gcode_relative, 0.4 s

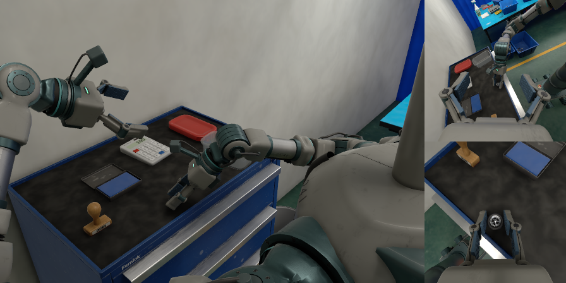R 516 -19 994, 45 50 -74, 74 -68 -1, 34. L 463 91 1293, -7 -89 -46, -91 24 -33, 96. Base. Camera -125 427 1621, 64 -58 -51, -68 -74 -1

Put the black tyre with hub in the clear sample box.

T1 G91 G1 X16.2 Y-55.3 Z57.3 A-0.4 B0.1 C1.0 S23.9
